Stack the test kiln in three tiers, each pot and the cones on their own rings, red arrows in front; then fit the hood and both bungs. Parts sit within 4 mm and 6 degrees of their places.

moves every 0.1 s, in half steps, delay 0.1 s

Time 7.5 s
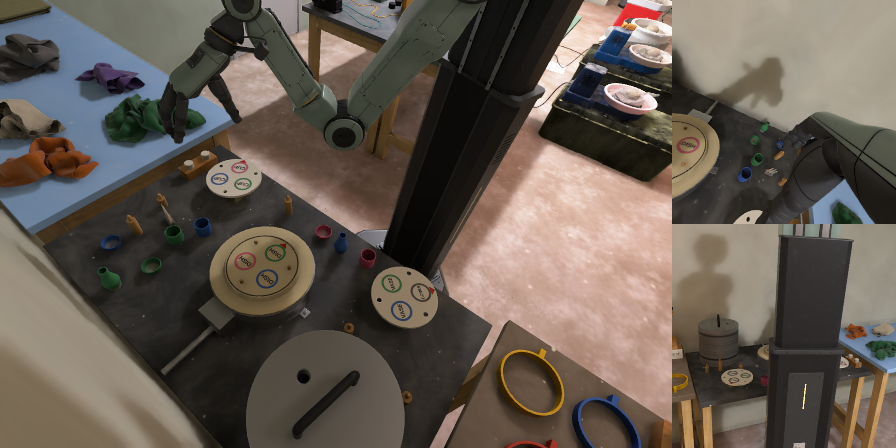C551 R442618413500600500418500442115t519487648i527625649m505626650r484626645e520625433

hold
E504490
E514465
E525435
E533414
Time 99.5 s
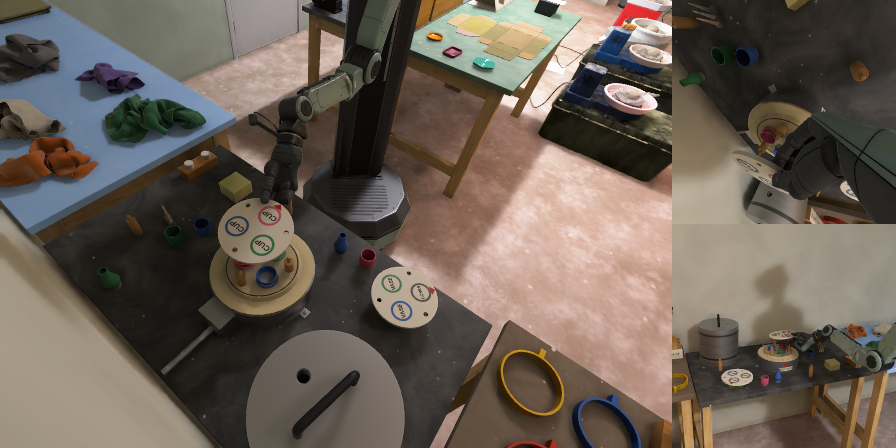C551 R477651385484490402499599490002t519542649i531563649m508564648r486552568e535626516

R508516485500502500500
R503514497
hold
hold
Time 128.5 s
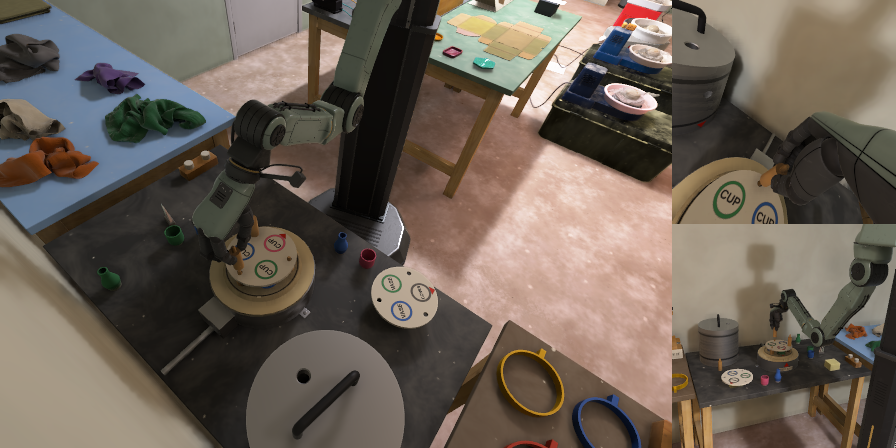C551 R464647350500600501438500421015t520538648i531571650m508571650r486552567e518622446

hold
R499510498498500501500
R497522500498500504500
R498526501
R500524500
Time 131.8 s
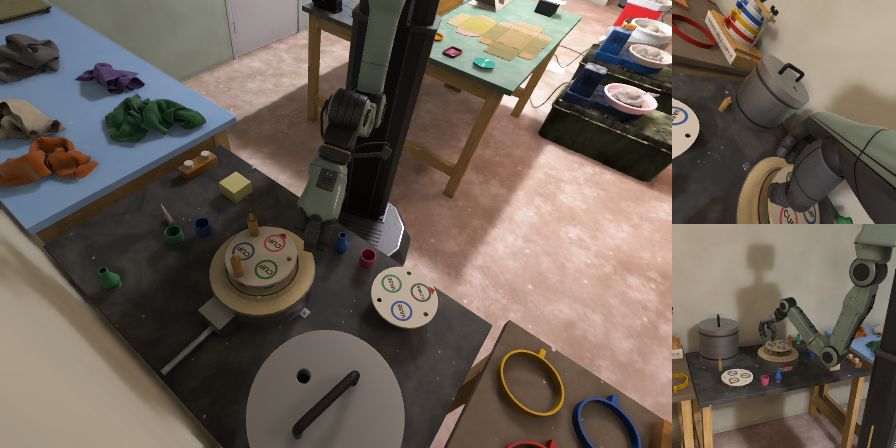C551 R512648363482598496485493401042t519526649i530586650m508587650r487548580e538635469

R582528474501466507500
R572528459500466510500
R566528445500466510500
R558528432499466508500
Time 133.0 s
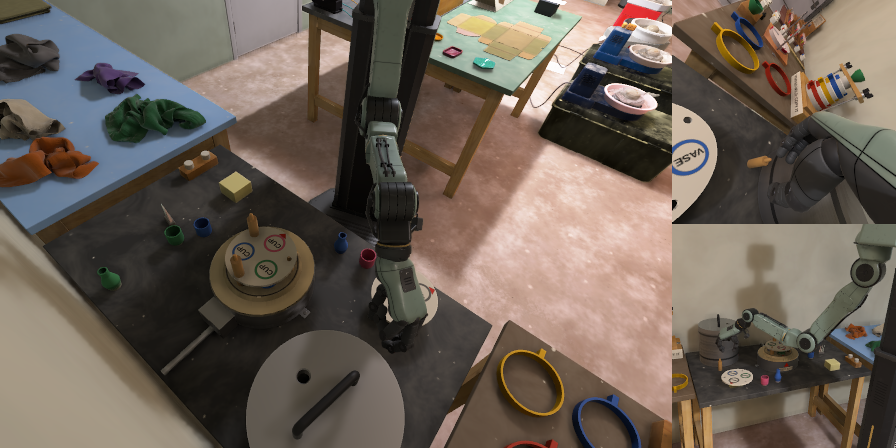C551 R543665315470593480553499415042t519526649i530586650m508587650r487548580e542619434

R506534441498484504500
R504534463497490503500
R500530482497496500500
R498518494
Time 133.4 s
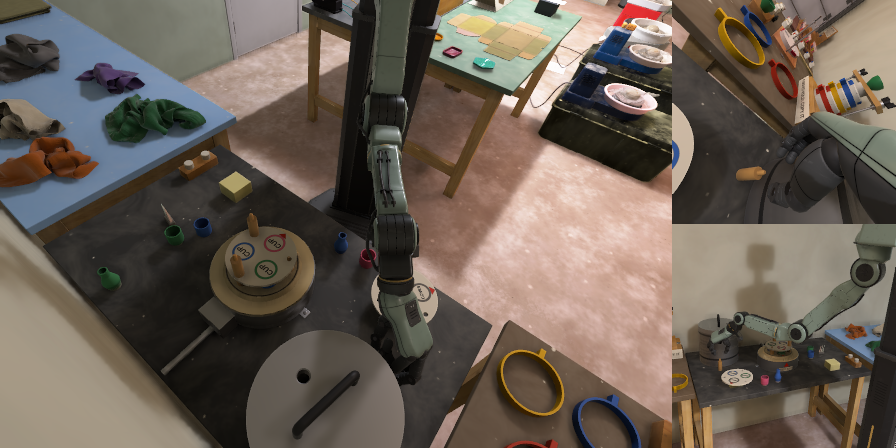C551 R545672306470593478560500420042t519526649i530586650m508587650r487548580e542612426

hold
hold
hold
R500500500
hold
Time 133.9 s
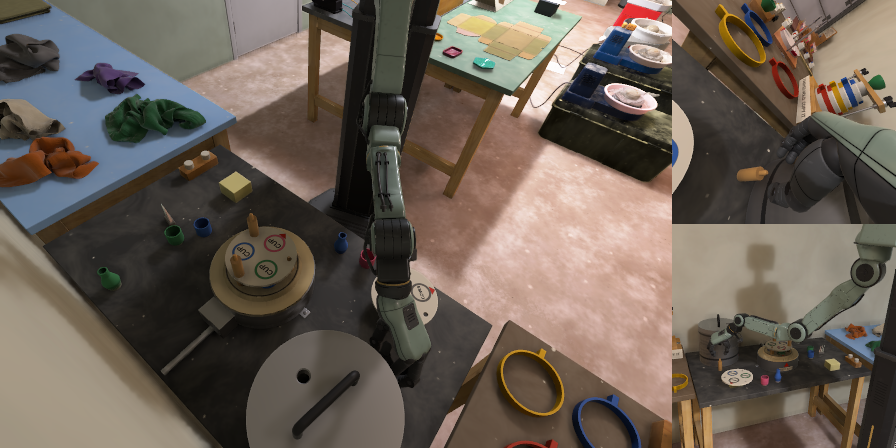C551 R544673305470593477560500420042t519526649i530586650m508587650r487548580e542613426

hold
R500516500t500504500i500496500m500497500
R500532500i500498500m500499500
R500544500t500508499i500496499m500497499r500500498
R500550500t500501500i500499500m500498500r500500501
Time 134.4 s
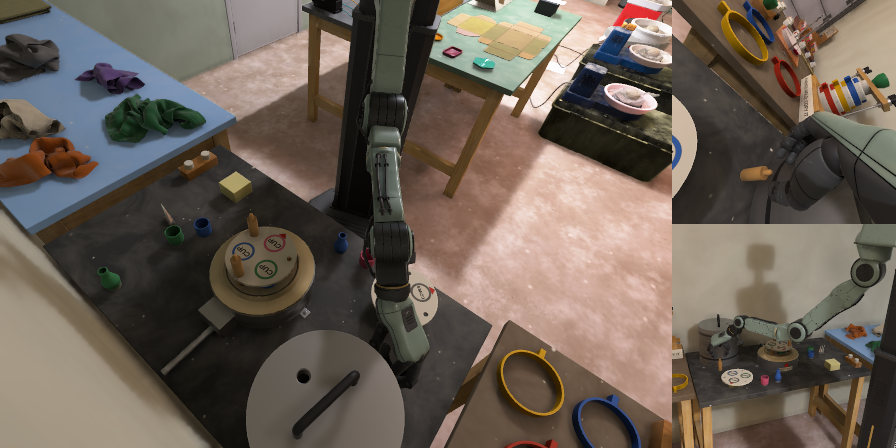C551 R544678305470593477560500420036t520529649i530584650m508585650r487548580e542612425

R500542503m500498500r500500501
R500526503t500499500i500499500r500500501
R500512500t500504500i500495500m500496500
R500504500i500495500m500495500
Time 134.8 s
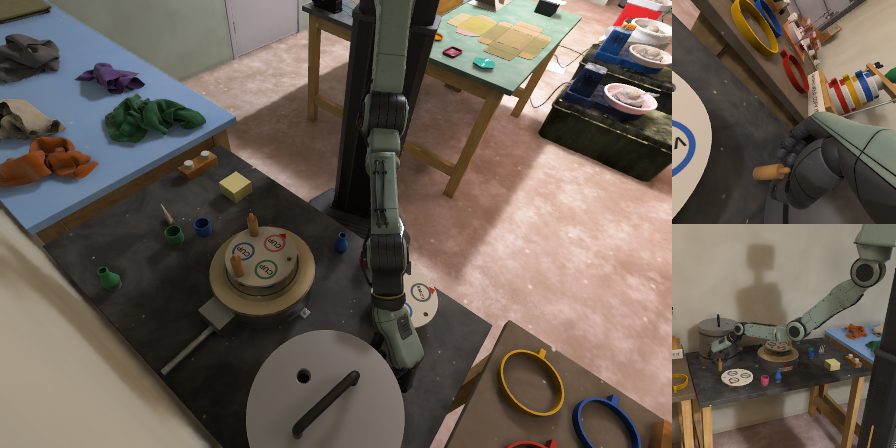C551 R544686306470593477560500420033t520531649i530582650m508583650r487548580e542611424

Rt500504500i500495500m500495500
Rt500504500i500494500m500495500
Rt500504500i500495500m500495500
Rt500504500i500494500m500495500
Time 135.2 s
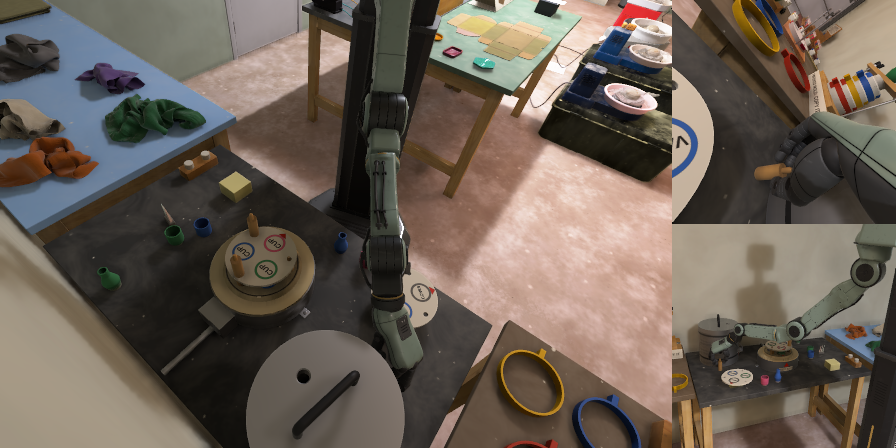C551 R544686306470593477560500420020t520536649i531574650m508576650r487548580e542611424

Rt500499500i500494500m500495500
Rt500502499i500499499m500499499
Rt500507498i500499499m500499499r500500498
Rt501512497i499498499m499498499r500500496
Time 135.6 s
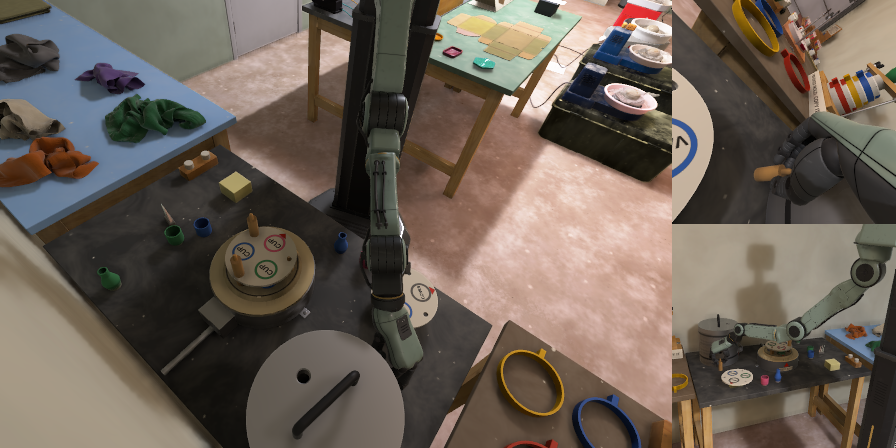C551 R544686306470593477560500420018t520536649i531571650m508573650r487548580e542611424

Rt501511497i499496498m499496498
Ri499495498m500495498r500500496
R500496500t501509498r500500497
R499482498r500500497
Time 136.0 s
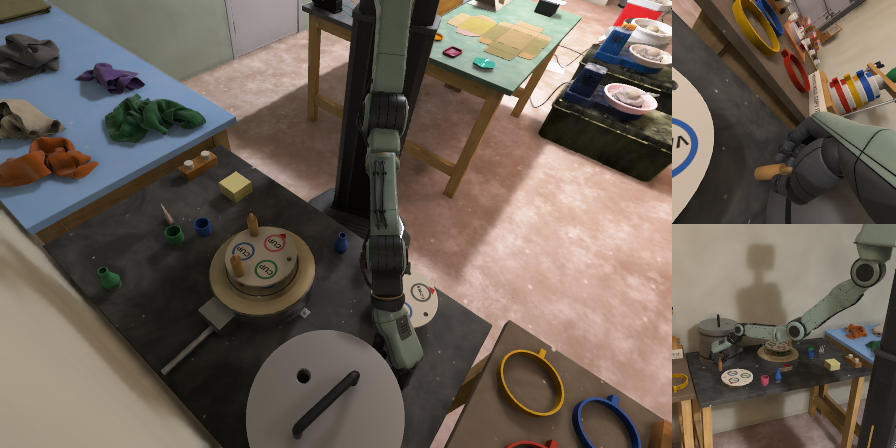C551 R544686306470593477560500420016t520538648i531572650m508574650r487549575e542611424

R500462500r500501497
R500434500
R500412500r500501497
R500398500
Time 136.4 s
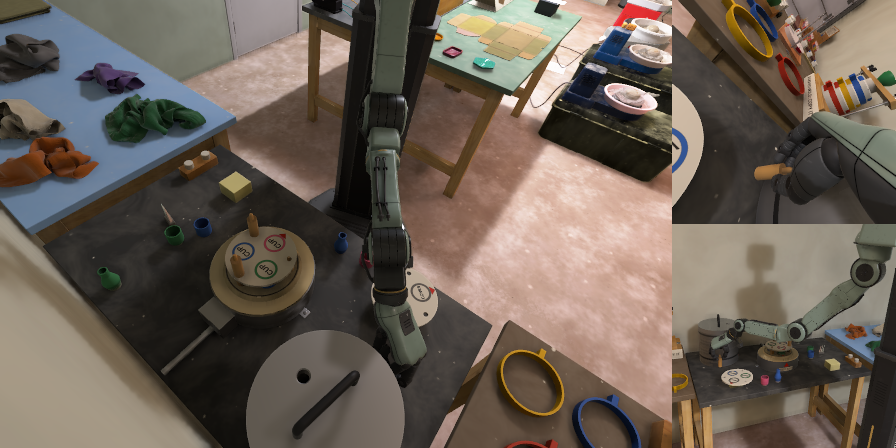C551 R544675305470593477560499420016t520538648i531572650m509574650r487550571e542613426

R500394500r500501497
R500392500
R497394503
R488400510503504500500r500501499
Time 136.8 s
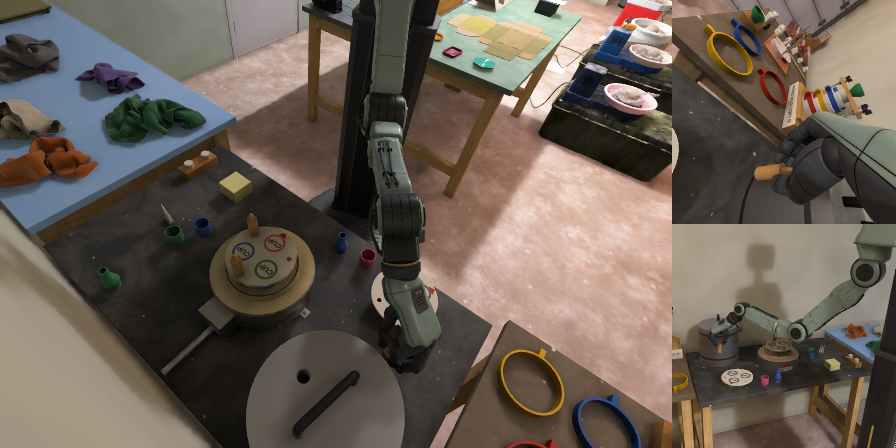C551 R544651306470592476560499420016t520538648i531572650m509574650r487551568e541612425

R477412522503506500500
R465430536500510500500
R453452549500514500500
R440478562503518500500
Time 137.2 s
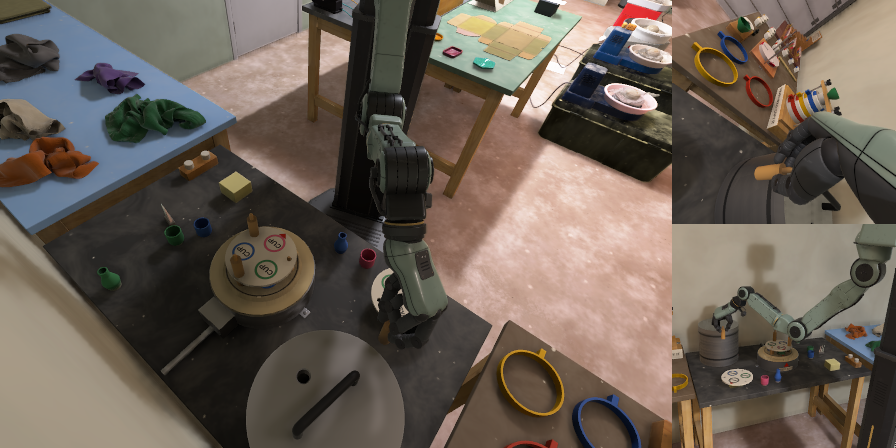C551 R538634312469592478555499417016t520538648i531572650m509574650r487551567e539614427

R432496572503520500500
R427510575503522500500
R427516575501522502500
R427518575501522502500
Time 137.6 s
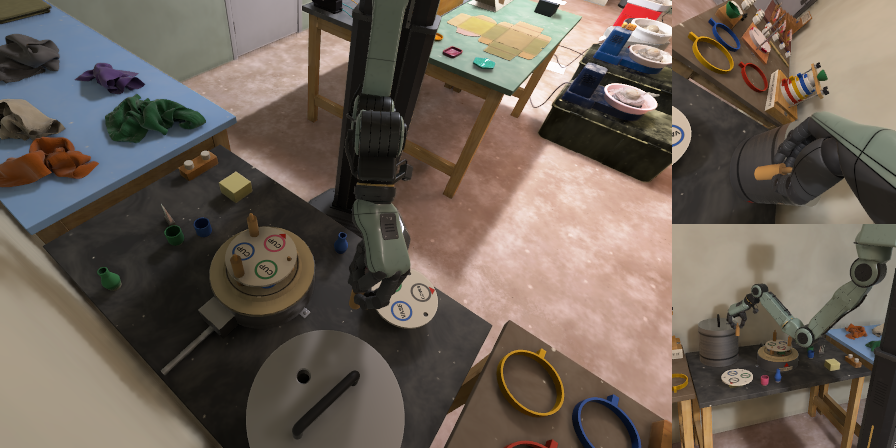C551 R523633328466593484542499409016t520538648i531572650m509574650r487551567e535622439

R426518577503522500500
R426518577503522500500
R427518575501520502500
R430518573501520502500
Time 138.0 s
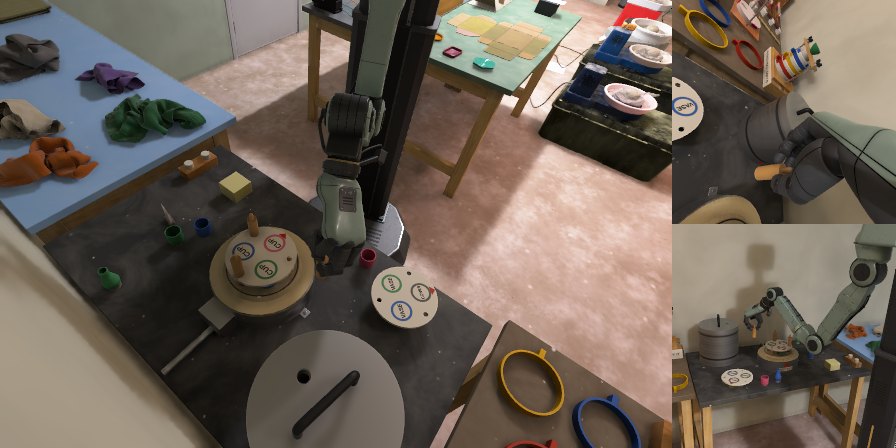C551 R507637345464593490527500404016t520538648i531572650m509574650r487551567e532628451

R434518567501520502500
R446526554501516502500
R462532539502512499500
R479534522
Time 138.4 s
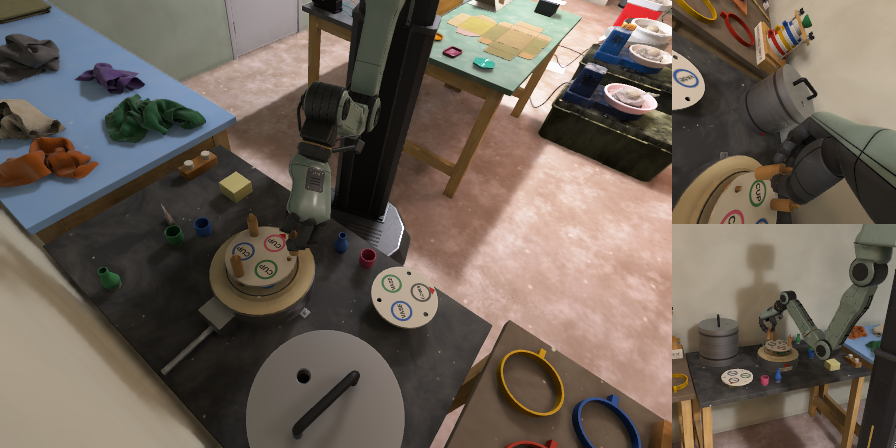C551 R494642359463593494514499401016t520538648i531572650m509574650r487551567e531632461

R494532508501502502500
R498520501
hold
hold
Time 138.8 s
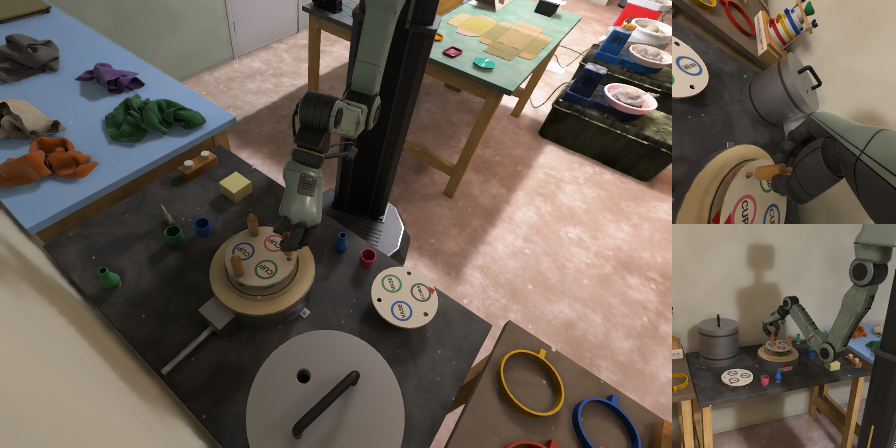C551 R492647361463593495512500401016t520538648i531572650m509574650r487551567e532633464

hold
hold
R500510500
R500522500
R500528500
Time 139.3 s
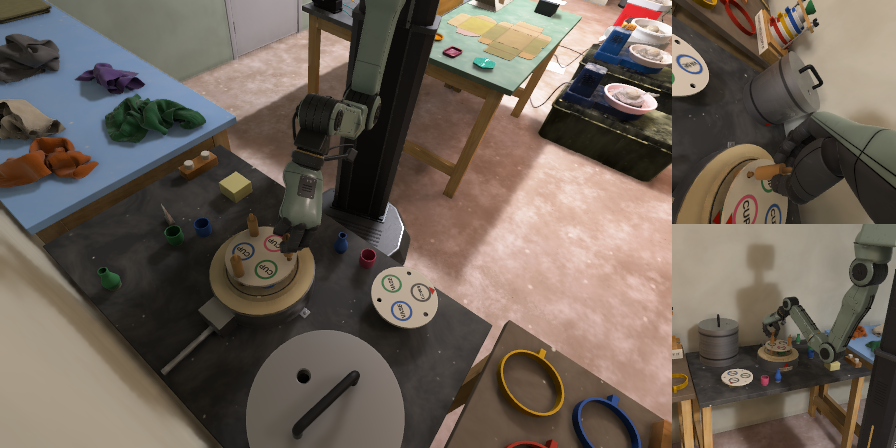C551 R492650361463593496512500401016t520538648i531572650m509574650r487551567e532633465

R499524498498500501500t502510498i499495499m499495498
R500518500
R500512500t502507498i499496499m500496498
R500506500t500502499i500499499m500499499
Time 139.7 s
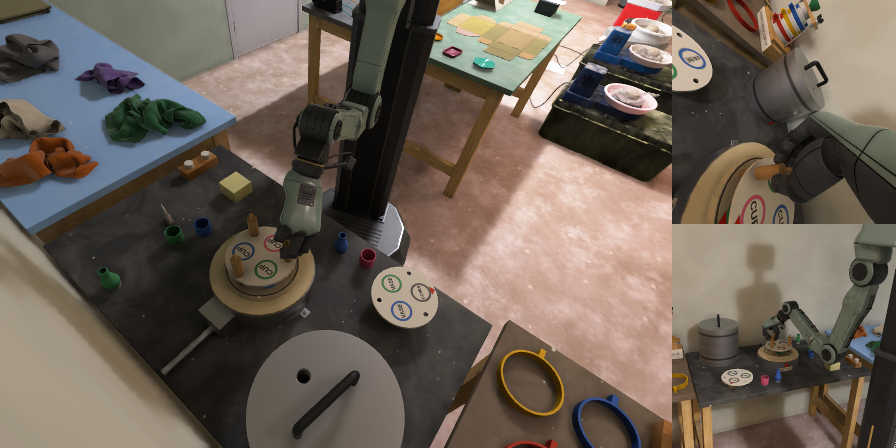C551 R492654361462592495512500401016t520538649i531572650m508574650r487551567e533633466

R500504500t499500500i500500499m501500500
Rt499500500i500501500m500501500
Rt500499500i500501500m500501500
Ri500502500m500501500
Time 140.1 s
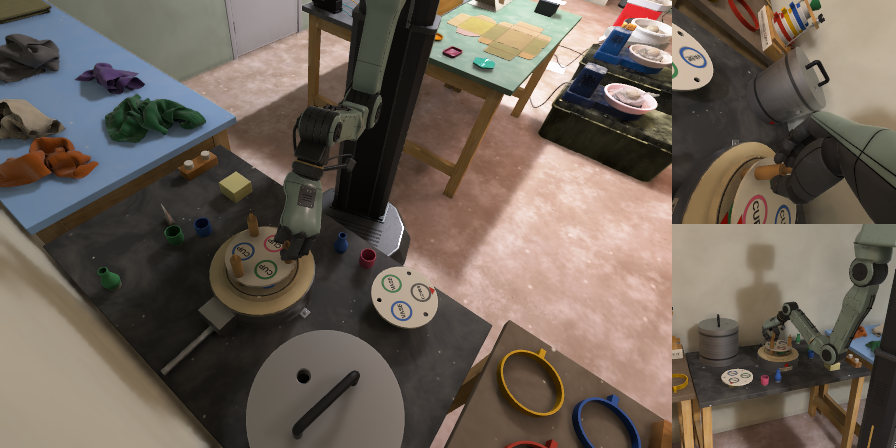C551 R492655361462592495512500401019t519537649i531573650m508575650r487551567e533634467

Rt500497500i500503500m500503500
Rt500494500i500508500m500506500r500499503
Rm500506500r500499506
Rr500499506
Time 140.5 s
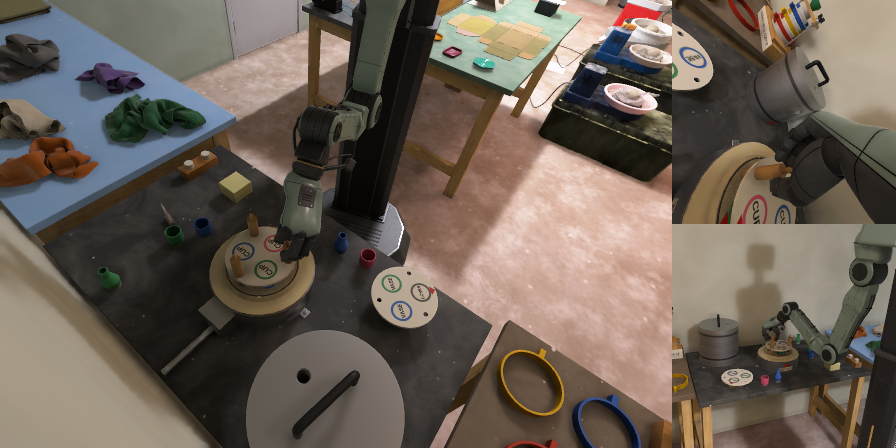C551 R492655361462592495512500401030t519531649i531580650m508581650r487550570e533634467

Rr500499507
R500496500i500501500r500499506
R500484500t500496500i500504500m500504500r500499505
R501468502t500492500i500508500m500507500
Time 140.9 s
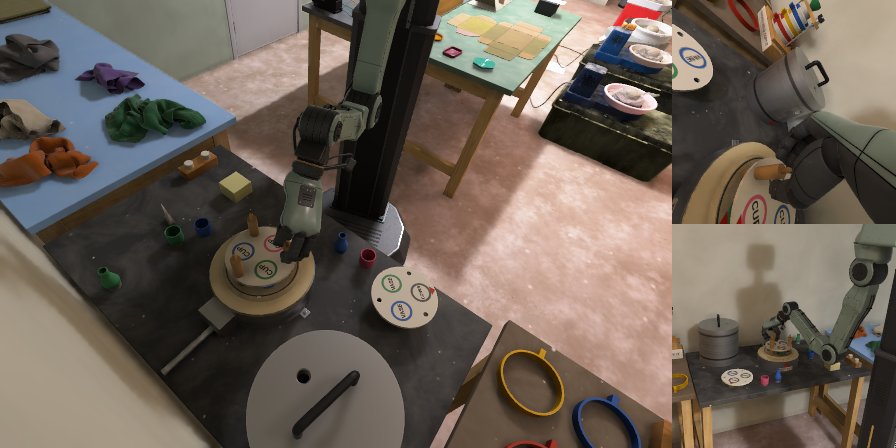C551 R492653361462592495512500401035t519530649i531583650m509583650r487549579e533633466

R508450504500502497500t500490500i500510500m500510500
R516440507501504494500t500489500i500511500m500511500
R527450511501504494500
R540470514501506492500
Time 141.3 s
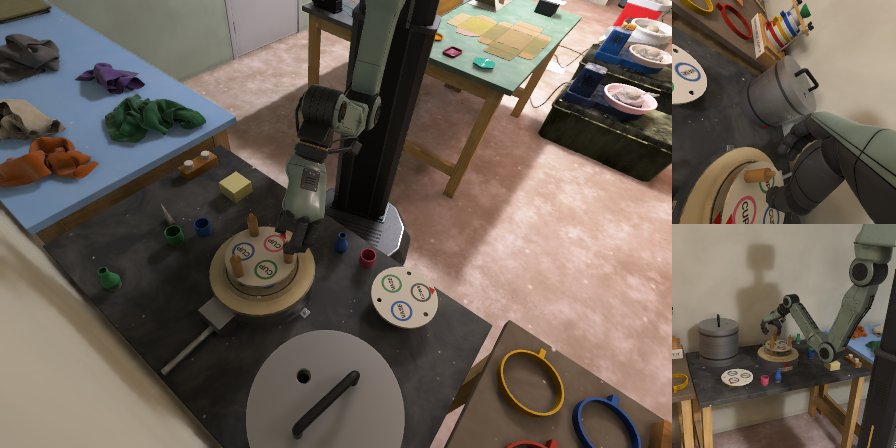C551 R495642362465593495510499401060t519517649i531596650m509596650r487549580e532632463

R555496520500508487500
R566518526500510484500
R573534528502510483500
R575544529502512483500
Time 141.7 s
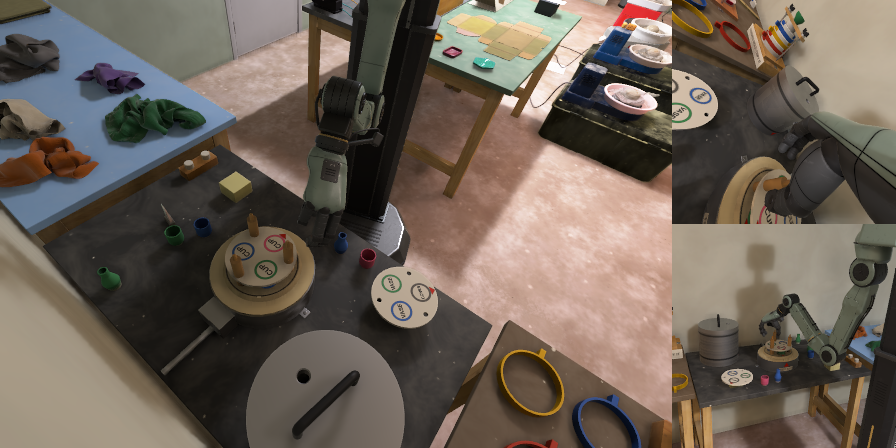C551 R510645368475597498503498400062t519516649i531597650m509597650r487549580e537634469

R575548531500512482500
R575548531500510482500
R575550529500510482500
R573552528500512482500
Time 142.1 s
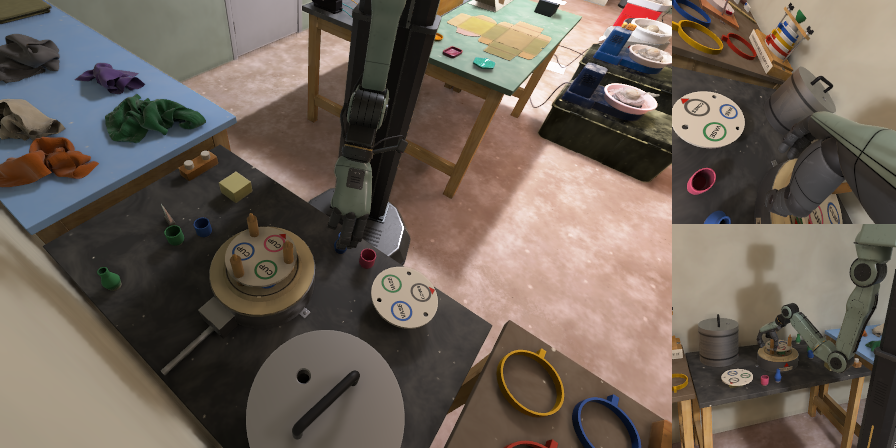C551 R527655374488599500494499400062t519516649i531597650m509597650r487549580e542637481

R567560528500512484500
R559566524500508487500
R541570518500506490500
R523570509499504493500
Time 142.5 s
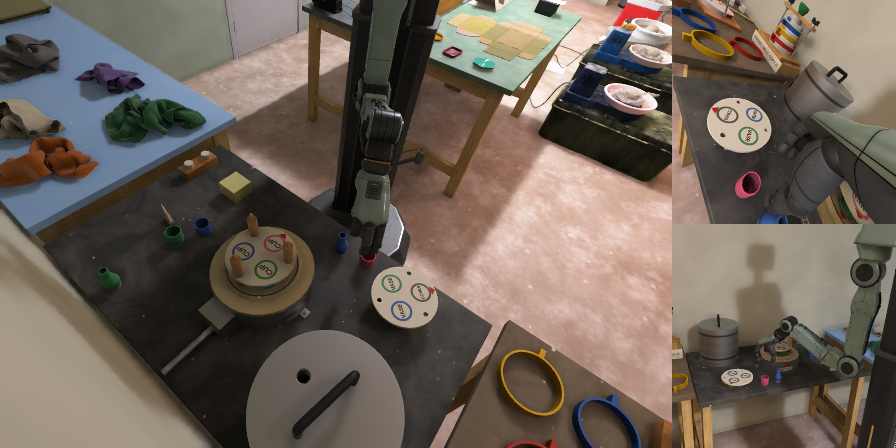C551 R541670380498600500486500401062t519516649i531597650m509597650r487549580e543637492

R511554504
R504534502
R500516500
hold
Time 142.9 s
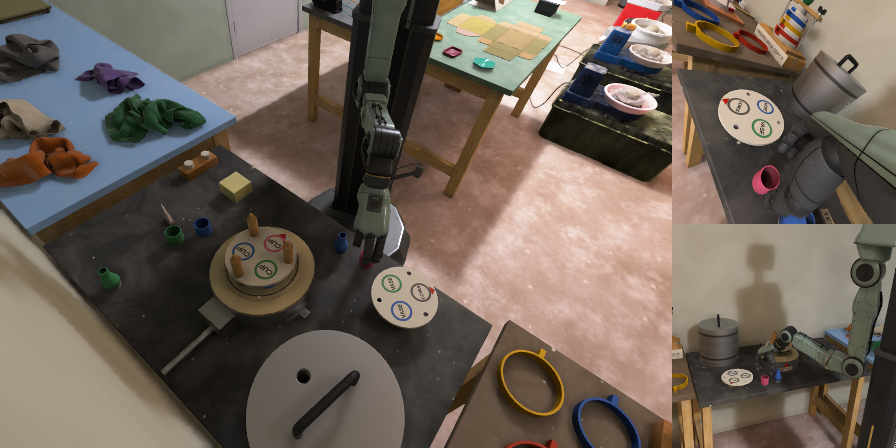C551 R542678380499600500486500401062t519516649i531597650m509597650r487549580e543637495

hold
R500500500
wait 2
R500512500t500504500i500497500m500496500
R500526500i500499500m500499500
R500538500t501508499i500497500m500497499r500500497
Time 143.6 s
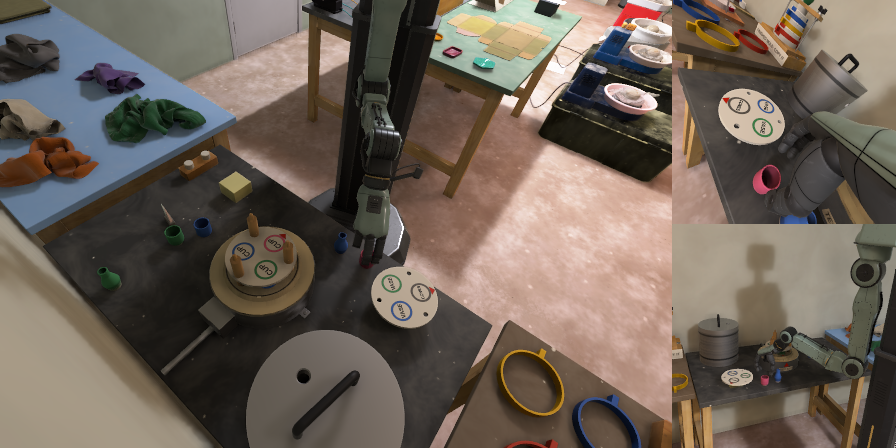C551 R542681380499600500486500401058t519518649i531595650m509595650r487549580e543637496

R500544500t500501500m500498500r500499500
R500536500t500502500
R500522500t500499500r500500502
R500512500t500503500i500496500m500497500
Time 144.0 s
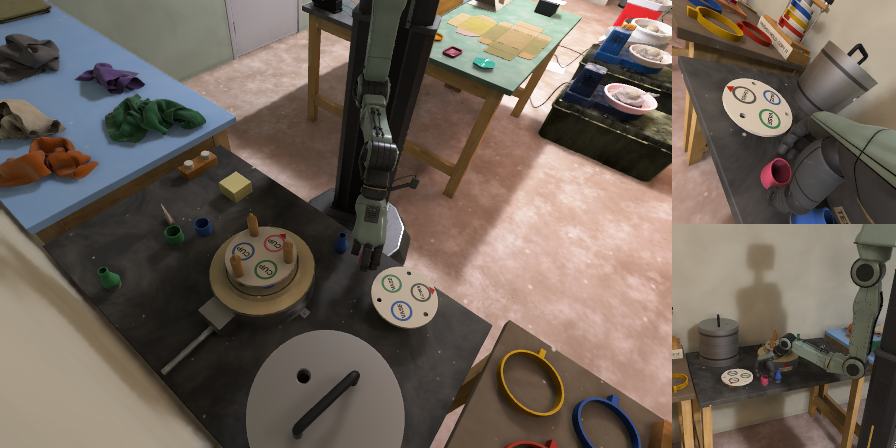C551 R542689380499600500486500401053t520522648i531593650m508593650r487548579e543637496

Rt500504500i500495500m500495500
Rm500495500
Rt500503500i500496500m500495500
Rt500503500i500496500m500495500
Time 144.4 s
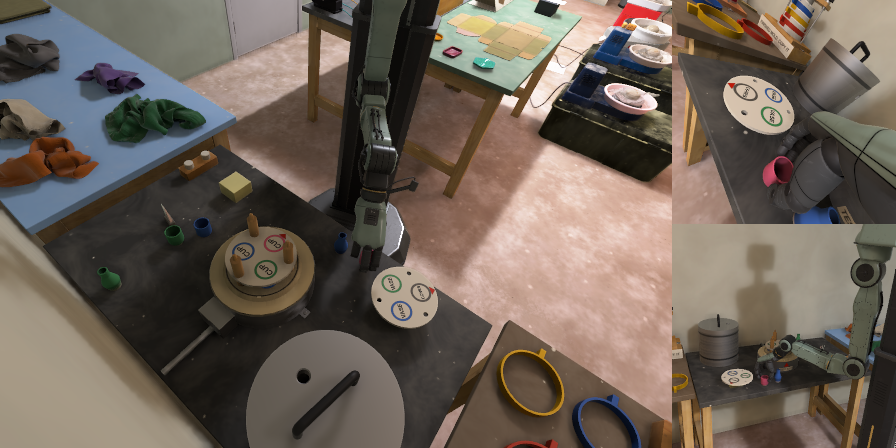C551 R542690380499600500486500401044t520525648i531588650m508588650r487548580e543637496

Rt500503500i500496500m500495500
Rt500503500i500496500m500495500
Rt500499500i500496500m499500500
Ri500496500m500501500
